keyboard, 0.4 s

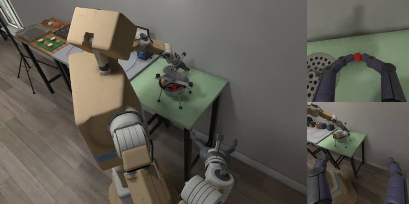R 143 659 463, 16 40 90, 97 12 -23, 126, tips 0 -74 146, 0 74 147. L 133 1011 1338, 43 79 45, 72 1 -69, 14, tips 0 16 146, 0 -15 146. Base. Camera 1046, -7 70 71, 99 10 0

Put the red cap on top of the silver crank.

L> a12 r74 s27 e9 x14
